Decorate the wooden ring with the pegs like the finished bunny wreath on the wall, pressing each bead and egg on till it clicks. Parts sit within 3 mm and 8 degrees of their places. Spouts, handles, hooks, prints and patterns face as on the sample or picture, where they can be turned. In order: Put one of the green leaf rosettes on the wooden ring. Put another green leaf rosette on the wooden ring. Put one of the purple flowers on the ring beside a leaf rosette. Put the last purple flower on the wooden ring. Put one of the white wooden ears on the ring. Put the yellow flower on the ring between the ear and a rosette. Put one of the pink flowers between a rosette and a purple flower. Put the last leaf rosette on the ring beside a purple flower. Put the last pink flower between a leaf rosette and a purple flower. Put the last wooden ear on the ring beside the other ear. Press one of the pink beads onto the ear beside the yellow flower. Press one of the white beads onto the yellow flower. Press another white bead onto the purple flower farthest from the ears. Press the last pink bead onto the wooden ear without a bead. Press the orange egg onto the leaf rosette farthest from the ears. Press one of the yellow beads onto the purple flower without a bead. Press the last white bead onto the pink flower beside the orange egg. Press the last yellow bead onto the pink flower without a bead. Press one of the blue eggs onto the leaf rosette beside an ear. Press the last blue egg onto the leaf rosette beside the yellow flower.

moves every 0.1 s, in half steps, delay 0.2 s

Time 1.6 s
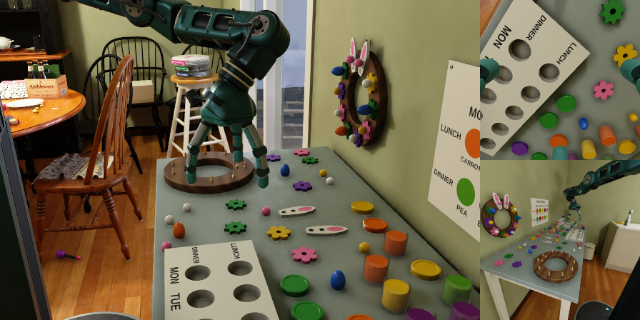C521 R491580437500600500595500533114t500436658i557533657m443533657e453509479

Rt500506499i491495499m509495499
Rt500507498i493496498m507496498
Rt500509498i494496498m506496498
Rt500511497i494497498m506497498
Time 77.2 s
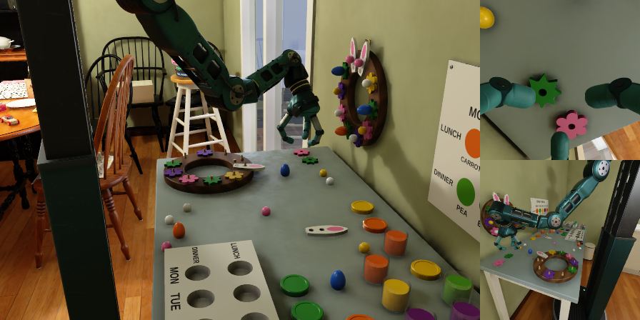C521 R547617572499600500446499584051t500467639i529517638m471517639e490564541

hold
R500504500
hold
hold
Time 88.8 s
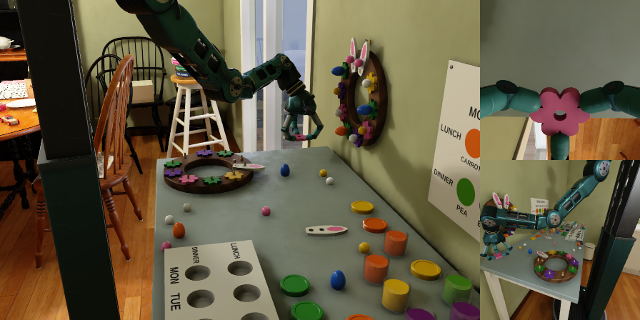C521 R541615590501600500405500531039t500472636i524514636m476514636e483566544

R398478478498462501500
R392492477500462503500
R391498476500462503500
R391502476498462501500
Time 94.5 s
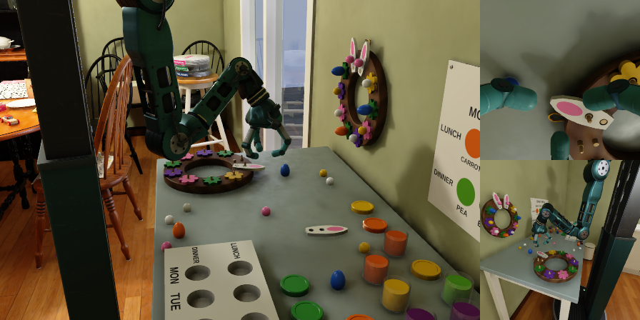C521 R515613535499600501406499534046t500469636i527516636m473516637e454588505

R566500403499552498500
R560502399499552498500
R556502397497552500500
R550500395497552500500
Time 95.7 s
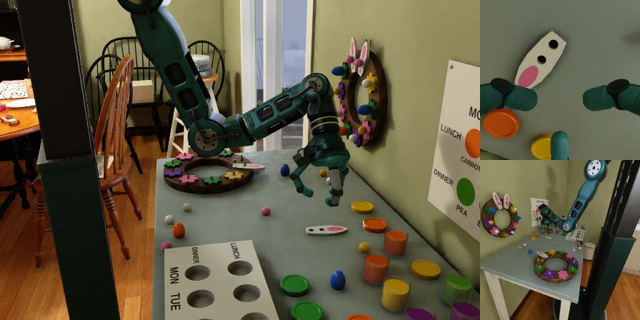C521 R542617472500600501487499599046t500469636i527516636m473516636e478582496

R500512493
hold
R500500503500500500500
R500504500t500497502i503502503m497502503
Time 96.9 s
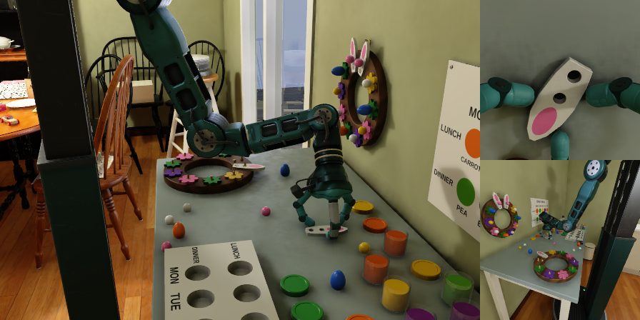C521 R543632468500600500495500600053t500466639i530517639m470517639e477583495

Ri500500501m500500501
hold
Rt500503498i497498498m503498498
Rt500505497i495497497m504497497
hold
Rm503498499
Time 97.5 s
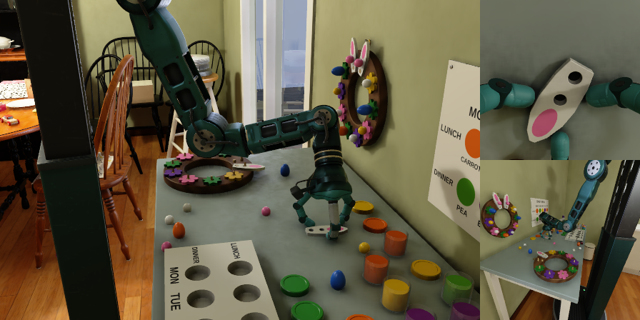C521 R543632468500600500495500600050t500467638i529517638m471517639e477583495

Rt500499501i500500499m501500499
Rt500501500i498499498m503498498
Rt500501500m502499498
Rt500503498i497498499m503498499
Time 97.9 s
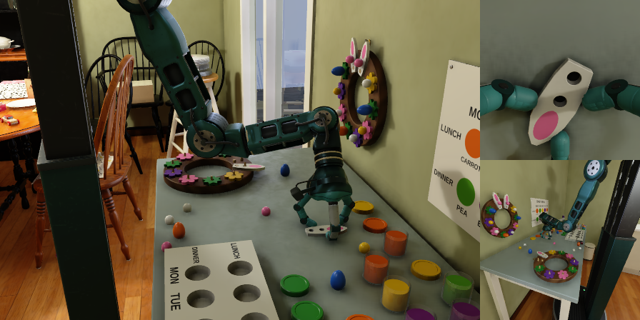C521 R543633468500600500495500600045t500468637i527515636m474515637e477583495

hold
Rm502499500
hold
R500498500i499499500
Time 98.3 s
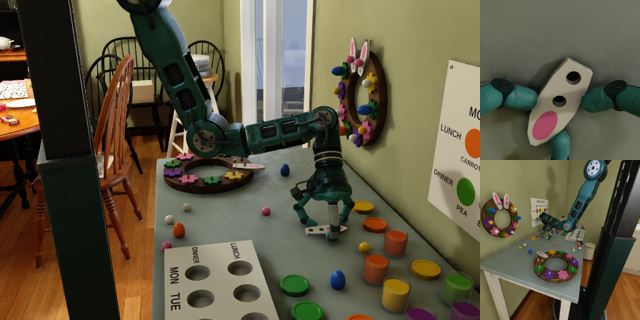C521 R543633468500600500495500600043t500469636i525515636m475515636e477583495

R500482500
R500462500
R500436500
R500420500
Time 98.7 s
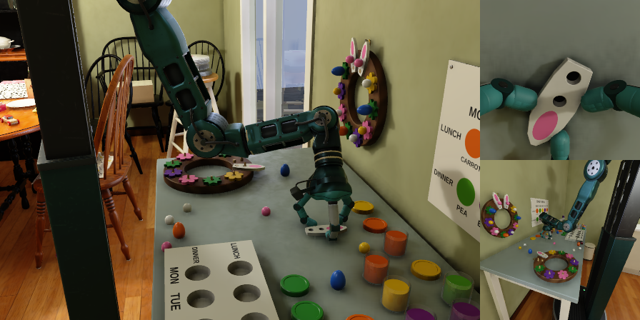C521 R543630468500600500495500600043t500469636i525515636m475515636e477582495

R500422500
R500438500
R500464500
hold
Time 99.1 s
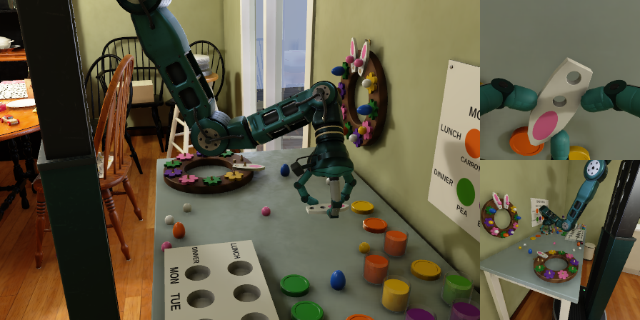C521 R543615468500600500495500600043t500469636i525515636m475515636e481581494

Ri499498499m501498499
hold
Ri499498499m501498499
Ri499498499m501498499 B500500493
Ri499498499m501498499 B500500480
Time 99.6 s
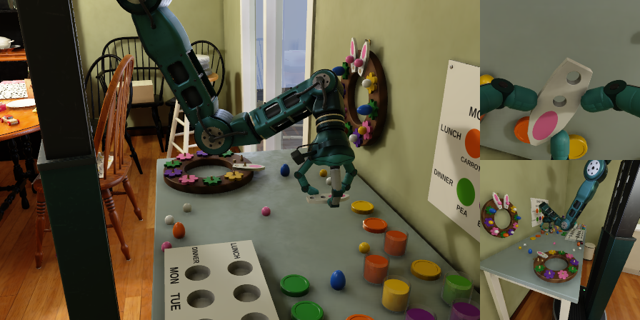C521 R543612468500600500495500600043t500469636i525515636m475515636e482581494

Ri499498499m501498499 B500500464
R500500497i499498499m501498499 B500500451
Ri500498499m501498499 B500500440
Ri500498499m501498499 B500500432
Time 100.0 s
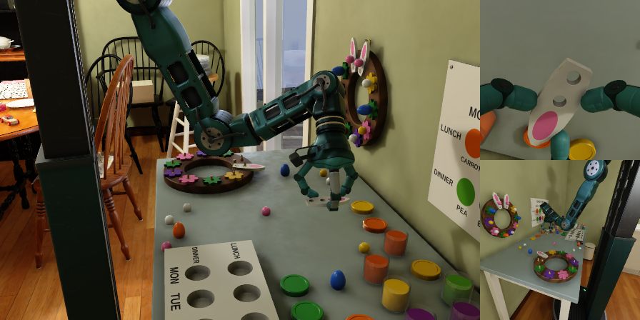C521 R540612458500600500504500600043t500469636i525515636m475515636e482581490

R499500498i500498500m501498500 B500500425
Ri500498500m501498499 B500500422
Rt500503498i500498500m501498499 B500500422
Ri499498500m501498499 B500500425
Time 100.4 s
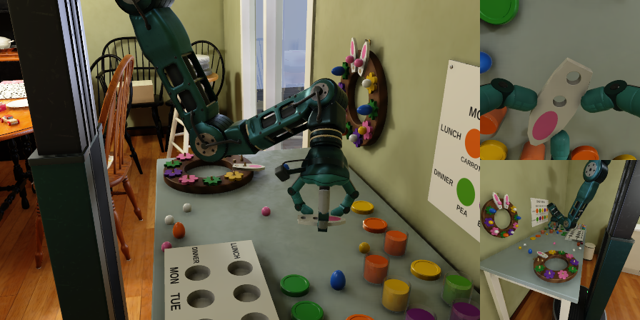C521 R532612439500600500522500598044t500469636i526515636m475515636e480581478

Ri499498500m500498500 B500500431
Ri499498499m501498499 B500500440
Rt500502499i499498499m501498499 B500500451
Ri499498499m501497499 B500500463
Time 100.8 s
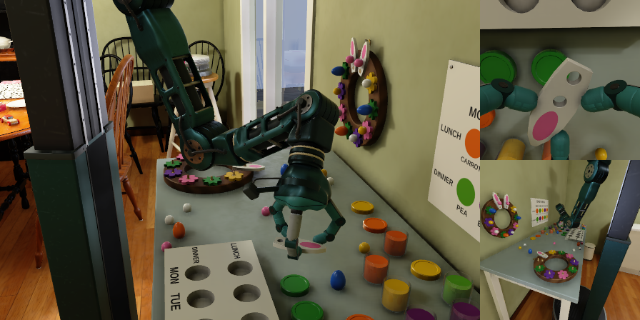C521 R518612418500600500542500591043t500469636i525515636m474515636e476581468

R501500502i500498499m501498499 B500500478
R502500503i500498499m500498499 B499500492
Rt500503499i500498499m500498499 B492500500
Ri500498500m500498500 B479500501
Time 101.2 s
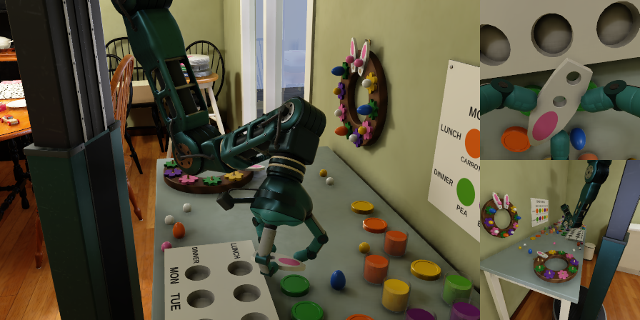C521 R511612410500600500550500586043t500469636i525515636m475515636e474581465

Ri499498500m501498500 B466500501
Ri499498500m501497500 B454500501
Ri499498499m501497499 B445500501
Ri499498499m501497499 B438500500
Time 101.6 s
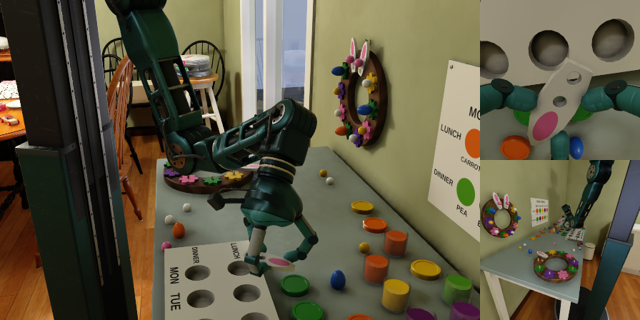C521 R500613413500600500550500587043t500469636i525515636m474515636e462581468

Rt500502499i499498499m501498499 B434500500
Ri500498499m501498499 B433500500
Ri500498499m501498499 B434500500
Ri500498499m500498499 B439500500
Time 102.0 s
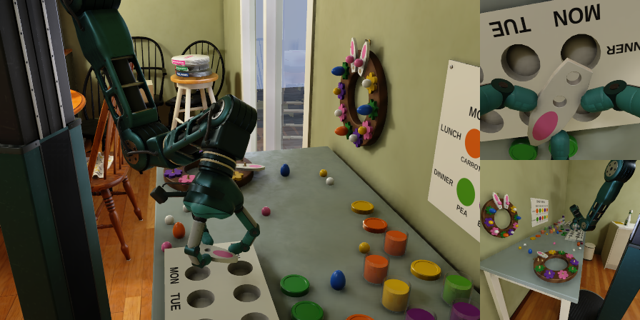C521 R477613419500600500550500587043t500469636i525515636m475515636e436581474

Rt500503499i499498500m500498499 B446500500
Ri499498500m500498499 B456500501
Ri499498500m501497500 B467500501
Ri499498499m501497499 B480500500
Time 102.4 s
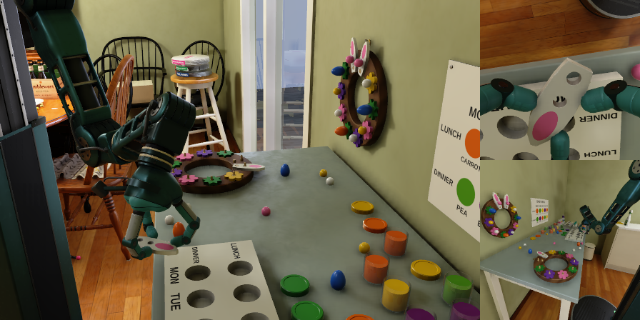C521 R452612425501600500550500587044t500469636i525515636m474515636e414581480

Ri499498499m501497499 B492500501
Ri499498499m501498499 B499500508
Rt500502499i500498499m500498499 B501500519
R503500500i500498500m500498500 B501500532
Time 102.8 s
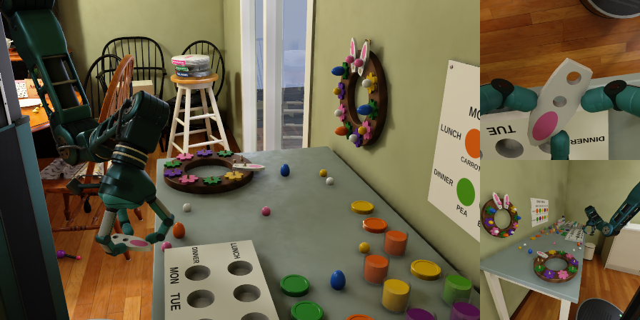C521 R446612427500600500550500587043t500469636i525515636m475515636e409581481

R500498503i500498500m501498500 B500500544
Rt500503499i499498500m501497500 B500500555
Ri499497499m501497499 B500500564
R501500502500498500500i499497499m501498499 B500500571
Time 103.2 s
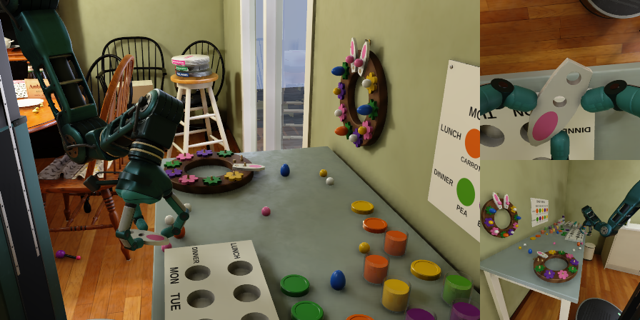C521 R454612435500600500541500591044t500469636i526515636m475515636e412581487

Ri499497499m500498499 B500500577
R501500502t500502499i499498499m500498499 B500500580
Ri499498499m501498499 B500500582
Ri500498499m501497499 B500500581
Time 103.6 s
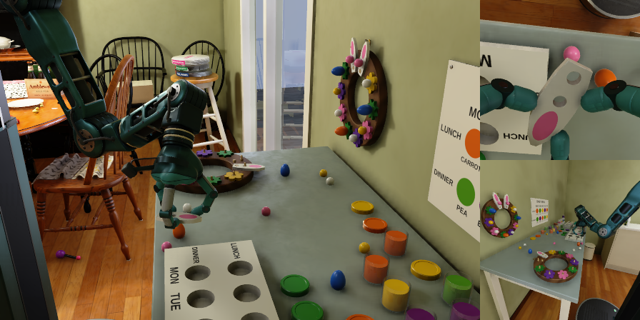C521 R468612456500600500520500598043t500469636i525515636m475515636e416581498

Ri500498499m501497499 B500500579
Rt500503499i500498499m501498499 B500500575
Ri499498500m500498500 B500500569
Ri499497500m500498500 B500500561
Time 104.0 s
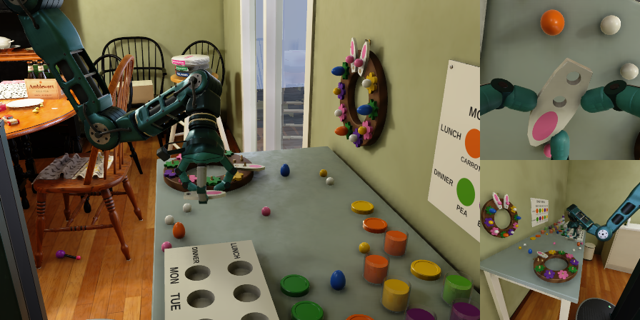C521 R477612482500600500497500600043t500469636i525515636m475515636e417581510

Ri499497500m500498500 B500500551
Ri499498499m501497499 B500500540
Ri499498499m501497499 B500500528
R500500497i499498499m501497499 B500500516
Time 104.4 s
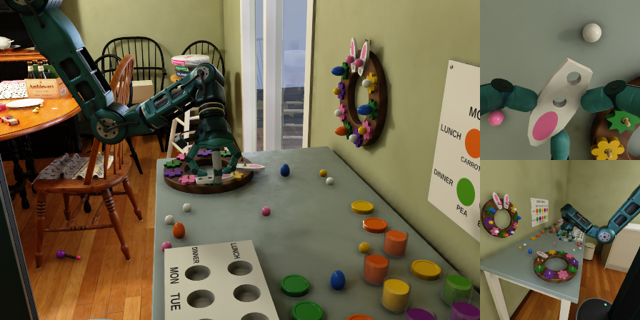C521 R480612501500600500480500598043t500469636i525515636m474515636e416581519

R499500496500502500500t500502499i499498499m501497499
R500500497i499498499m501497499
Ri499498499m501498499
Ri500498499m500498499
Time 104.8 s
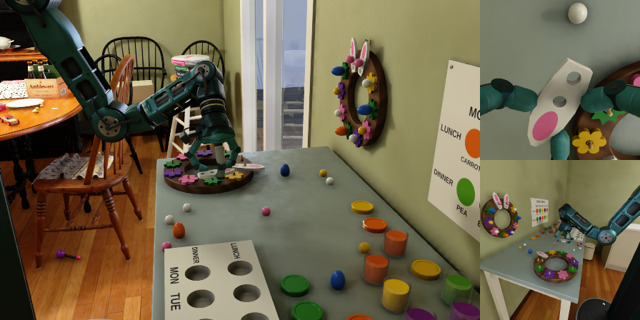C521 R480612506500600500477500597043t500469636i525515636m475515636e415581520

Ri500498499m500498499
Ri500498499m500498499
Rt500503499i500498500m501498500
Ri499498500m501498500
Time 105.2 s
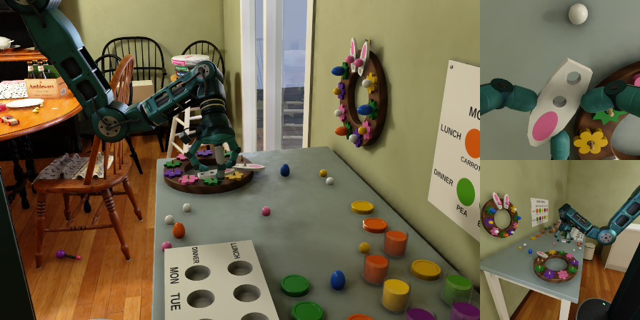C521 R480612505500600500477500597043t500469636i525515636m475515635e416581520

Ri499498500m501498500
Ri499497499m501498499
R500498503i499497499m501498499
R506490523500498500500i499498499m501498499
R512480548500496500500i500498499m501498499
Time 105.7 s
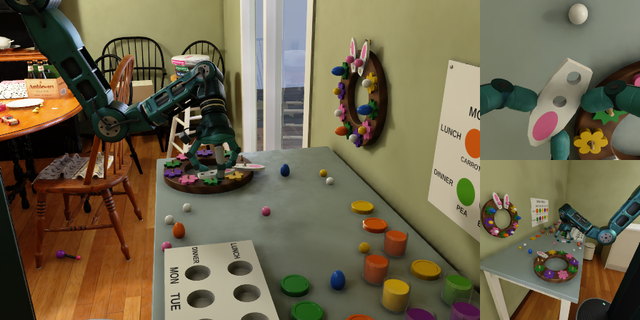C521 R480612505500600500477500597043t500469636i525515636m475515636e416581520

R521480576500492500500i499498499m501498499
R525488593500490500500i499498499m500498499
R528494603500488500500i499497500m500498500
R528498603500490500500i499498500m501498500
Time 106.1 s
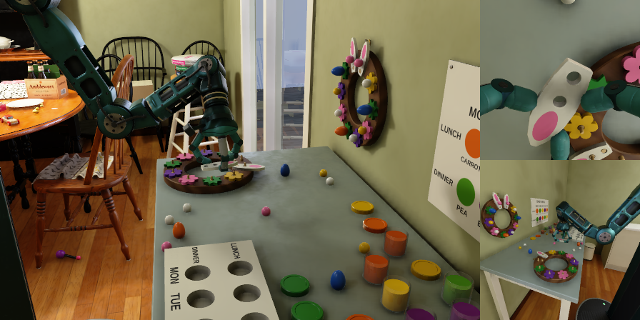C521 R483609517500600500474500596043t500469636i525515636m475515636e420578526

R528498603500490500500i499498500m501497500
R528500603502492499500i500498499m501497499
R528500603503494500500i499498499m501497499
R528502603503494500500i499497499m501498499
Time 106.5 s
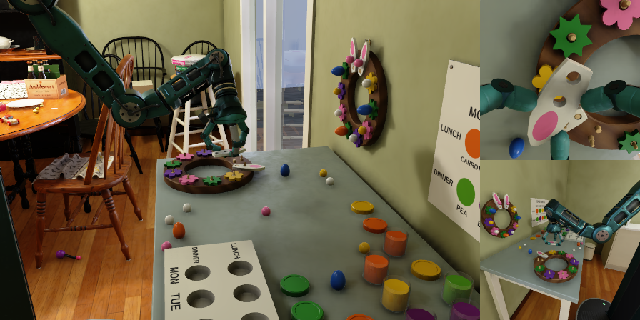C521 R489609538500600499466501594043t500469636i525515636m475515636e426573536

R527504602500494500500i499497499m500498499
R526510600i499498499m500498499
R522518581i500498499m501498499
R515526558i500498499m501497499
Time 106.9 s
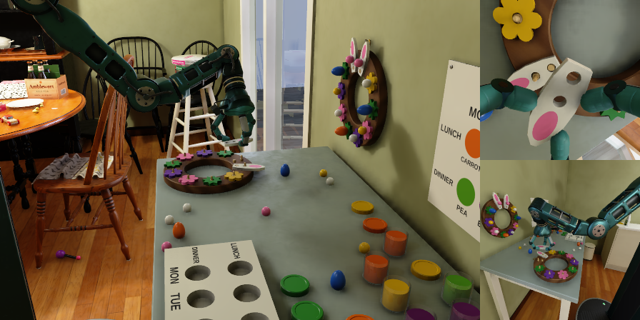C521 R495610559500600499463501593043t500469636i525515636m475515636e432564547

R508522529i499498499m501497499
R503508510i499497500m501498500
Ri499497500m501498500
R499498498502500499500i499498500m501498500
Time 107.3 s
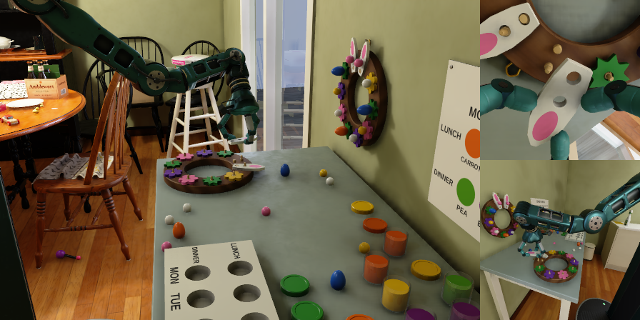C521 R497614570500600499463501593043t500469636i525515636m475515636e435559552

Ri499498499m501497499
Ri500498499m501497499
R500504497i499498499m501497499
R504518485505500504500i499498499m501498499
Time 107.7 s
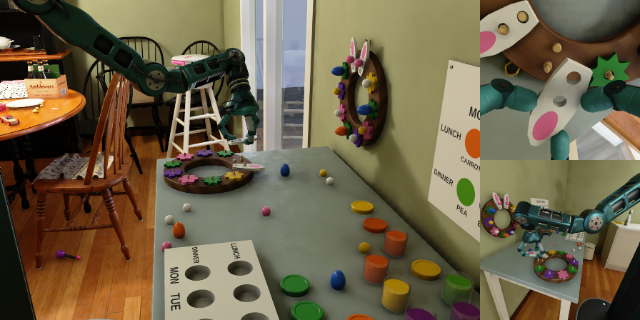C521 R497614570500600500463500593043t500469636i525515636m475515636e435560552

R508536470507498507500i499497499m501498499
R504544472507498507500i499497499m501498499
R502540486i499498499m500498499
R499534498i499498499m500498499
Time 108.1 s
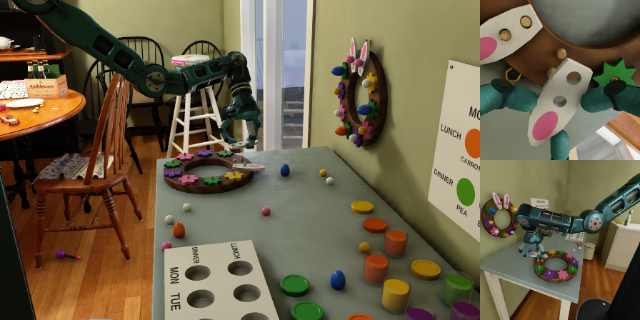C521 R498618566497600503462496592043t500469636i525515636m475515636e436561548

R500530500i499498499m501498499
R498520501i500498499m501497499
Rt500502500i500498500m501497500
Ri499498500m501497500
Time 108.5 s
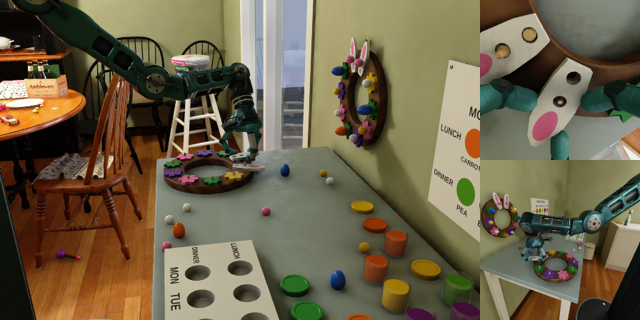C521 R498626566496600504462494592043t500469636i525515636m475515636e436561548

Ri499497499m501498499
Ri499498499m500498499
Rt500501500i500499500m500499500
Rt500500501i501500500m499500500
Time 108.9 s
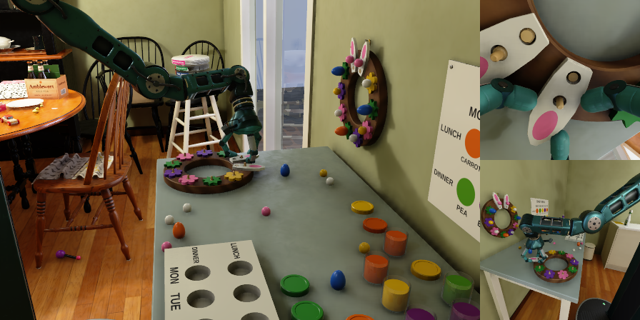C521 R498626566496600505462494592043t500469636i525514636m475515636e436561548

Rt500499500i502501500m499501500
R502500499t500499501
Rm499501500
Ri502501501m498501501
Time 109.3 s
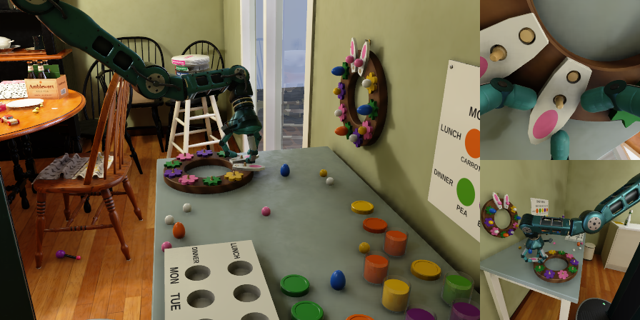C521 R498626566496600504462494592045t500468637i526515636m474515636e436561548

R500496500
R500490500
R500476500i501501501m499501501
R500464500
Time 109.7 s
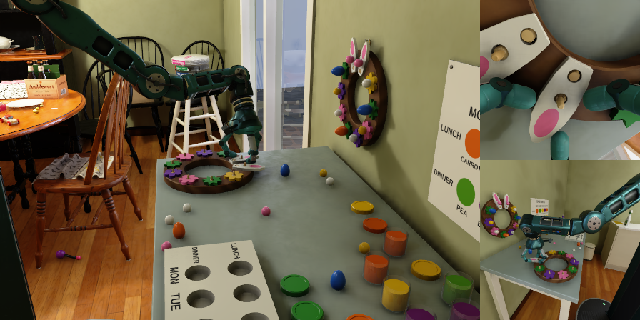C521 R498625566496600505462494592048t500467638i528516637m472516637e436561548

R500458500
R498460501
R498474501
hold
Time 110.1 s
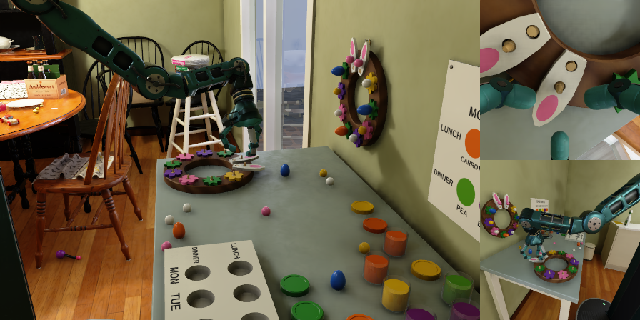C521 R498618565497600505462495592049t500467638i529516637m472516637e435561548

hold
hold
Rt500498502i502501502m498501502
Rt500488509i510506509m490506509
Rt500470515i526515515m474515515
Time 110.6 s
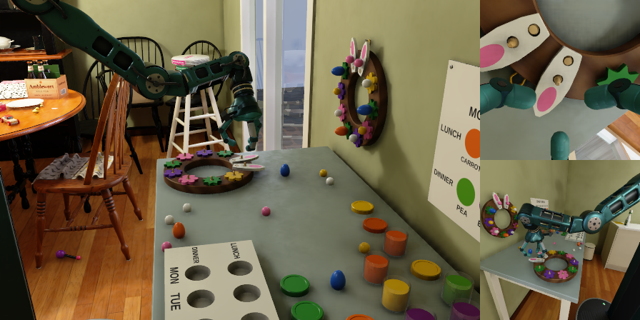C521 R498616566496600504462494592050t500467638i529517638m471517638e435561548

Rt500458513i535520514m465520514
Rt500462506i531518507m468518507
Rt500476499i521512500m479512500
Ri510506498m489506498
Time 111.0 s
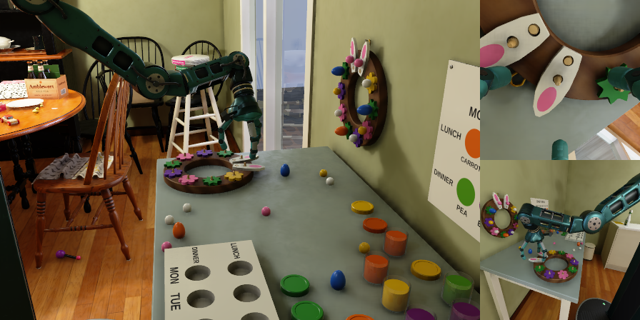C521 R498616566496600504462494592129t500426654i563536654m438536654e435561548

Ri505503499
Rt500498500
Rt500499500
Rt500507501i496498500m504498500
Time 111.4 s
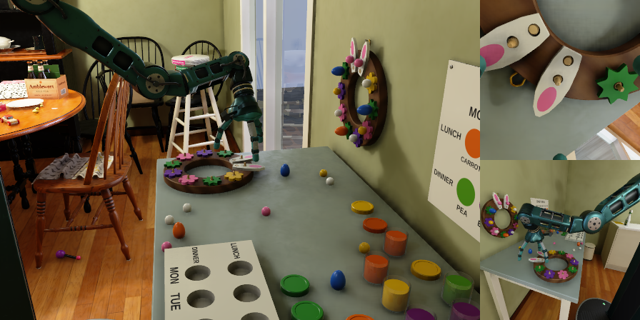C521 R498616566496600505462494592148t500415652i573542652m427542652e435561548

Rt500522506i483490505m517490505
Rt500527507i482489505m518489505
Rt500527505i482489504m518489504
Rt500523502i481489502m519489502
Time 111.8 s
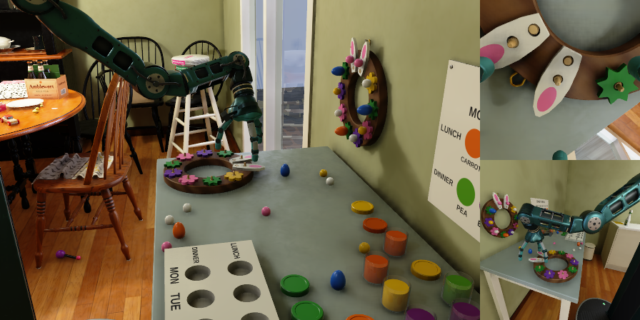C521 R498616566496600505462494592122t500433657i561535656m439535656e435561548

Rt500516500i481489501m519489501
Rt500512499i482489500m518489500
Rt500509498i484491498m516491498
Rt500510496i489494497m512493497
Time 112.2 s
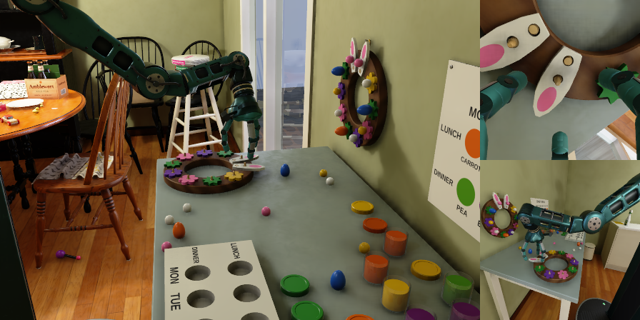C521 R498616566496600504462494592068t500458659i537521658m463521658e435561548

Rt500510496i492495497m508495497
Rt500510496i494496497m507496497
Rt500506497i495497497m505497497
hold
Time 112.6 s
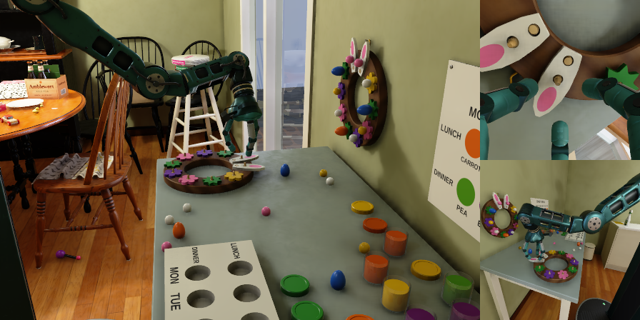C521 R498616566496600504462494592046t500469654i527516655m473516654e435561548

R503494490t500504498i495497498m504497498
R505478469t500508498i491495497m509495497
R509470441499500498500t500503500i497498500m503499500
R512476415t500505498i493496497m507496497
